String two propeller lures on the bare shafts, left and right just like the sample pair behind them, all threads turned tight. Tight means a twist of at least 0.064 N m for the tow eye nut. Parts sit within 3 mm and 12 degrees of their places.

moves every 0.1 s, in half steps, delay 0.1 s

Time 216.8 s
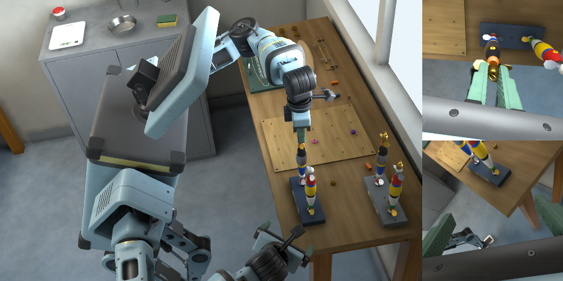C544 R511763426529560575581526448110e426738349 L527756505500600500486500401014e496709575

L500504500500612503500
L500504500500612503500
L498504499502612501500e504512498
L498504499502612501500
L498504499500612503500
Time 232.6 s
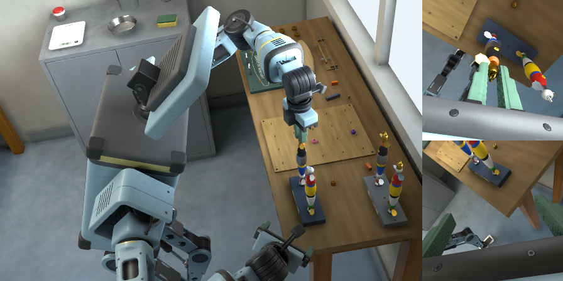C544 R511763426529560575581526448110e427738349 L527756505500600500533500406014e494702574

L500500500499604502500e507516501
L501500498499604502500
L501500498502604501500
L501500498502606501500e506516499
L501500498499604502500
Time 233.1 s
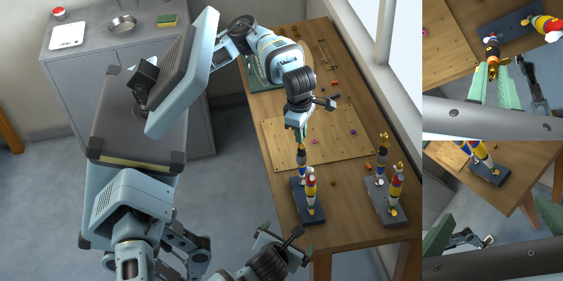C544 R511763426529560575581526448110e426738349 L527756505500600500441500419014e496707575

L501500498499604502500
L501500498499606502500e504514501
L501500498500606500500
L501500498500604500500
L501500498500604503500e503512500
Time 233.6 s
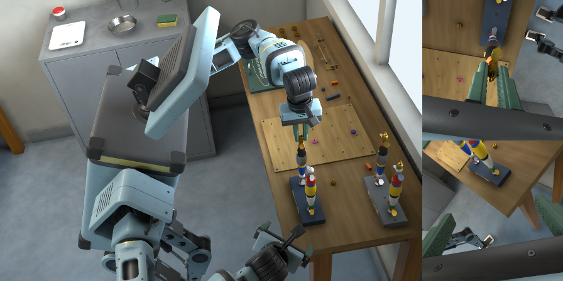C544 R511763426529560575581526448110e427738349 L527756505500600500400500503014e497711575

L500500500500604503500
L500500500500604500500
L498500499499604502500e503510500
L498500499500606503500
L498500499499606502500
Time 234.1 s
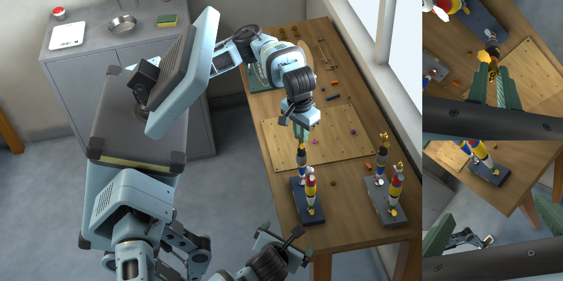C544 R511763426529560575581526448110e426738349 L527756505500600500446500584014e498715575

L500500500499604502500e503510500
L500500500502604501500
L500500500502604501500
L500500500500604503500
L500500500499590502500e502506497
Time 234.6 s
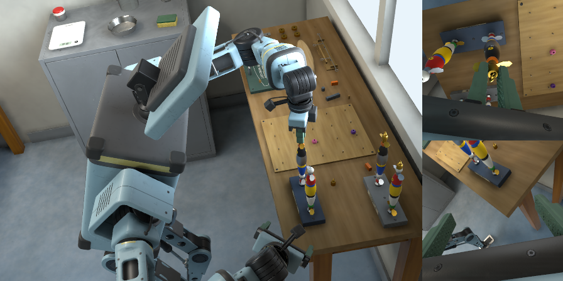C544 R511763426529560575581526448110e426738349 L527756505500600500539500592014e499718574

L500500500499574502500
L500500500500546500500
hold
hold
L500500500500500500511
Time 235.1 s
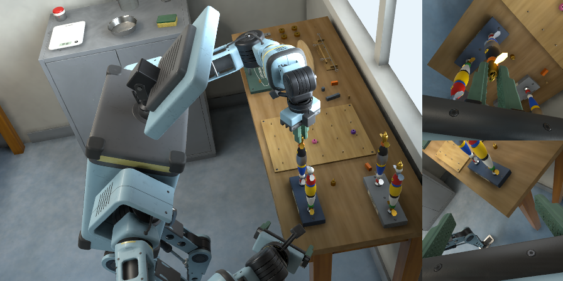C544 R511763426529560575581526448110e426738349 L527756505500600500581500559014e499720574

hold
hold
hold
L500500500500496500500
L500500500500478500500
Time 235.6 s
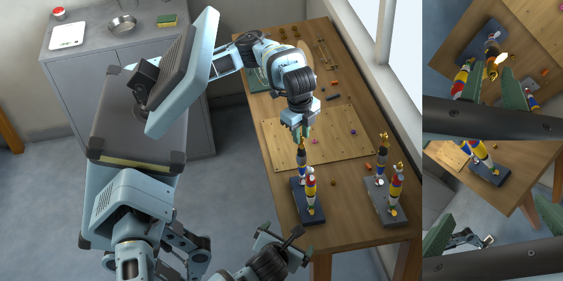C544 R511763426529560575581526448110e426738349 L527756505500600500581500559025e499720574

L500500500500454500500
L500500500500428500500e498488499
L500500500500408500500
L500500500500398497500
L500500500501394498500e497488500
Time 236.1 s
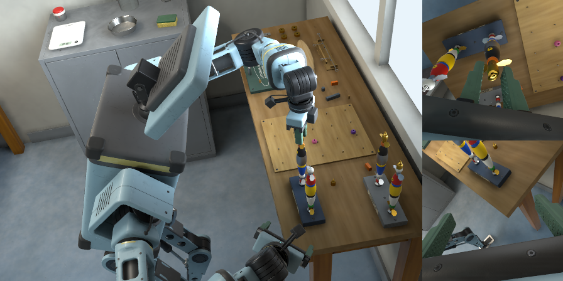C544 R511763426529560575581526448110e426738349 L527756505500600500534500594025e499718574

L500500500501394498500
L500500500500394500500
L500502500498394499500e497486500
L500500500500396497500
L500498500501396498500
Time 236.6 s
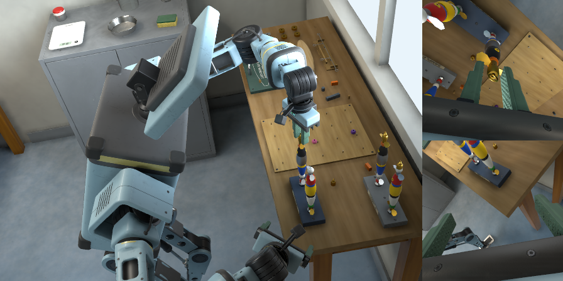C544 R511763426529560575581526448110e426737349 L527756505500600500441500581025e498715575

L500500500500396500500e496488502
L500500500500396500500
L500500500501394498500e494482501
L500500500501394498500
L500500500500396497500
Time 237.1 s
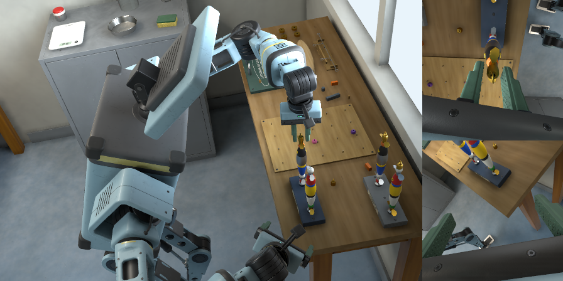C544 R511763426529560575581526448110e426737349 L527756505500600501400500498025e497711575

L500500500498396499500e496482499
L500500500498394499500
L500498500500396500500
L498500499500396500500e494484498
L500500500500396500500
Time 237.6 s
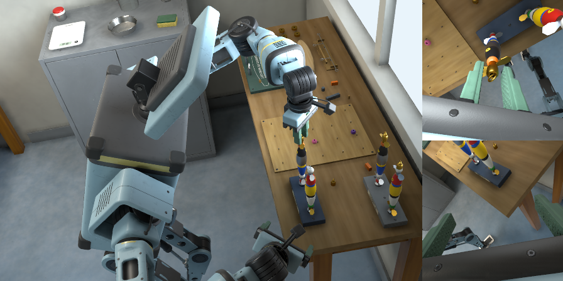C544 R511763426529560575581526448110e426738349 L527756505500600500445500416025e496708575

L500500500500396497500e491476498
L500500500500396497500
L500500500501394498500
L499502502500396500500e492482497
L500498500498396499500
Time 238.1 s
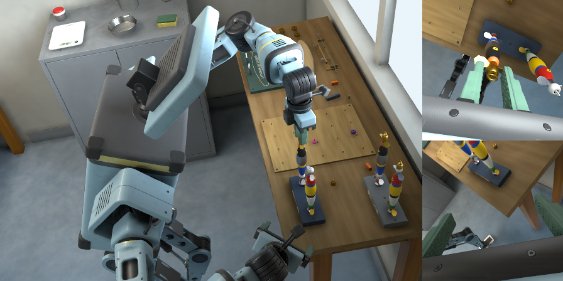C544 R511763426529560575581526448110e426737349 L527756505500600501538501407025e494702574

L500498500498396499500
L500500500500396500500e491478493
L500500500500408500500
L500500500501426498500
L500500500501456498500
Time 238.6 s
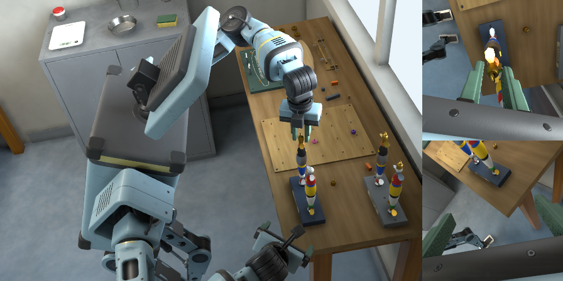C544 R511763426529560575581526448110e427738349 L527756505499600500596501472025e491697573

hold
hold
L500500500498500499492
hold
L500500500500500500492
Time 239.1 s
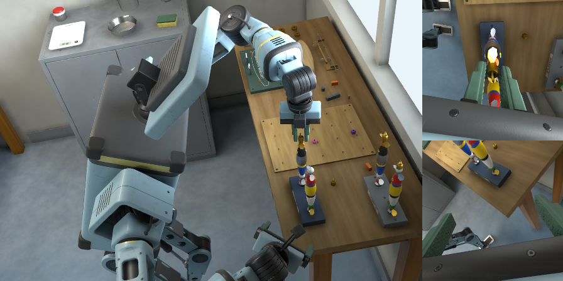C544 R511763426529560575581526448110e426738349 L527756505500600500599500485017e491696572

hold
L500500500500500500494
hold
L500500500500504500494
L500500500500522500500
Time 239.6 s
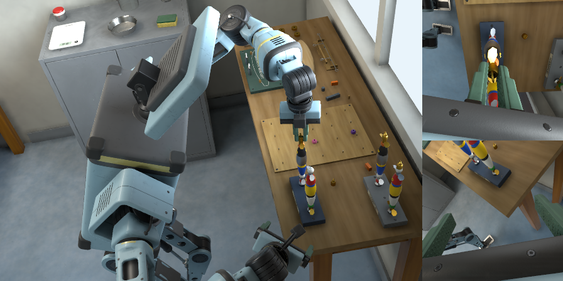C544 R511763426529560575581526448110e426738349 L527756505500600500599500485014e491696573

L500500500500546500500e503504500
L500500500500572503500
L500500500500592503500
L500500500500602503500e510522503
L500500500500604500500
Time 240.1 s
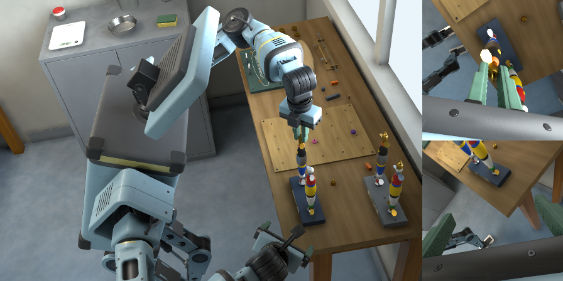C544 R511763426529560575581526448110e426738349 L527756505500600500573500432014e492699573

L500500500499604502500
L500500500500606503500e510522500
L501500498500604503500
L501500498500604500500e507514498
L501500498500606500500
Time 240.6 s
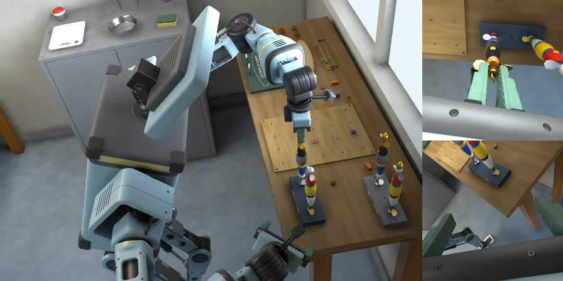C544 R511763426529560575581526448110e426737349 L527756505500600500485500401014e495705574

L501500498500604500500
L501500498500604503500e504516501
L501500498500606503500
L501500498500604500500
L501500498500604500500e504514501
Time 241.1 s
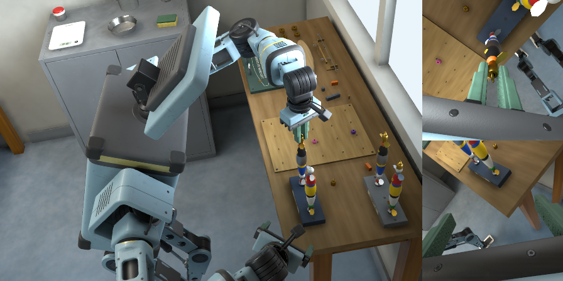C544 R511763426529560575581526448110e426738349 L527756505500600500410500456014e496709575

L500500497499606502500
L500500497499606502500e503510500
L498500499499606502500
L498500499499604502500
L498500499500604503500
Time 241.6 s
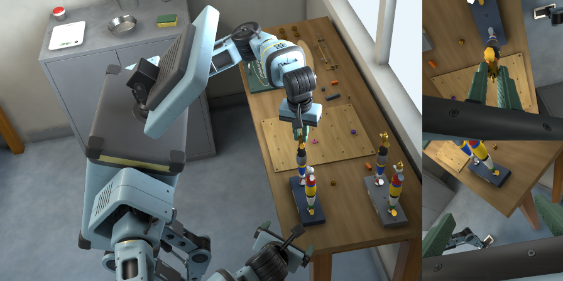C544 R511763426529560575581526448110e426737349 L527756505500600500413500549014e497713575

L498500499502606501500e503512500
L498500499499606502500
L498500499500606503500e502510501
L500500500502606501500
L500500500500604500500
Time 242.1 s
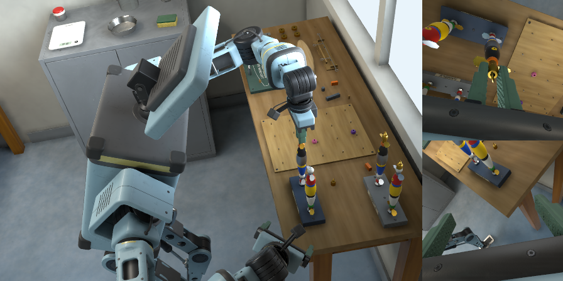C544 R511763426529560575581526448110e426738349 L527756505500600500492500600014e498717575

L500500500499604502500e502506497
L500500500500604503500
L500500500500592503500
L500500500500574500500
L500500500500544500500
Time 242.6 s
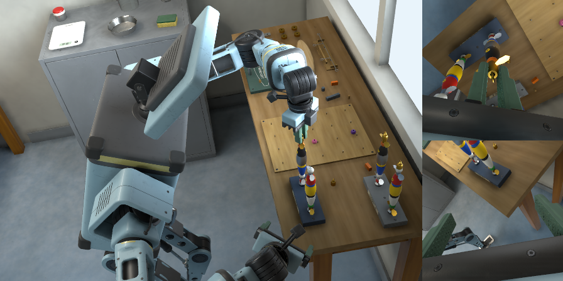C544 R511763426529560575581526448110e426737349 L527756505500600500573500569014e499719574

L500500500500516500500
hold
hold
L500500500500500500511
hold
hold
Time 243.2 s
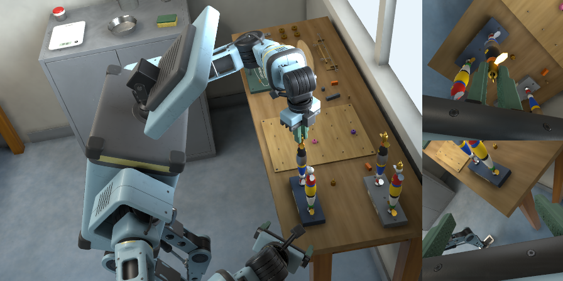C544 R511763426529560575581526448110e426737349 L527756505500600500581500558018e499720574

hold
L500500500500490500500
L500500500500468500500e499494502
L500500500500440500500
L500500500500416500500e498488499
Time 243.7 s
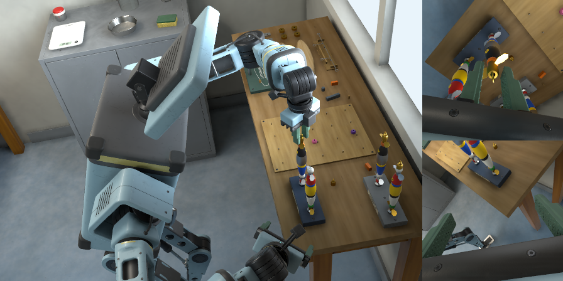C544 R511763426529560575581526448110e426738349 L527756505500600500575500566025e499720574

L500500500501402498500
L500500500501396498500
L500500500498396499500e498490503
L500500500500396497500
L500500500501396498500e496486502
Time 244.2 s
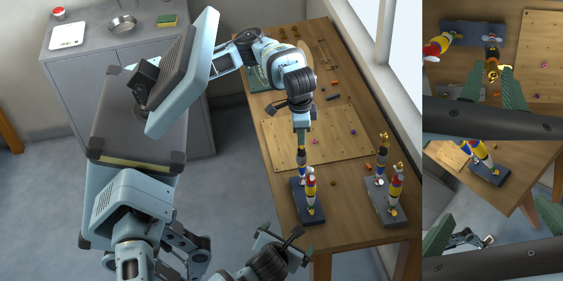C544 R511763426529560575581526448110e426738349 L527756505500600500497500600025e498717575

L498500499500394500500
L500500500500396500500e496488502
L500500500501396498500
L500500500500396497500e497482498
L500502500498396499500
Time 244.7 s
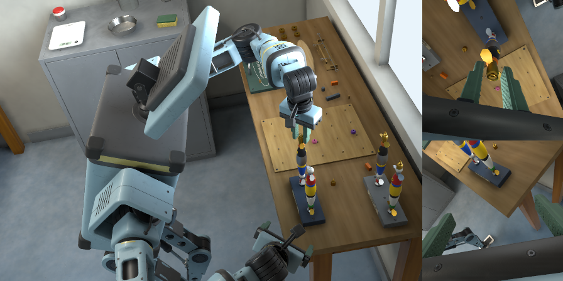C544 R511763426529559575581526448110e426737349 L527756505500600500416500554025e498714575

L500498500498396499500
L500496500500394500500e495480496
L500500500501394498500
L500500500501396498500
L500502500500396500500e497488500
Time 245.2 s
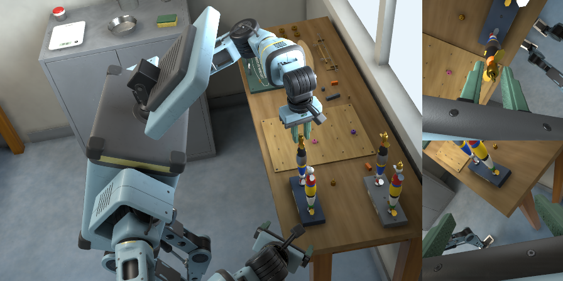C544 R511763426529560575581526448110e426738349 L527756505500600500408500461025e496709575

L500500500498394499500
L500500500498396499500e492478497
L500502500500396500500
L500498500501394498500
L500498500501394498500e492480497
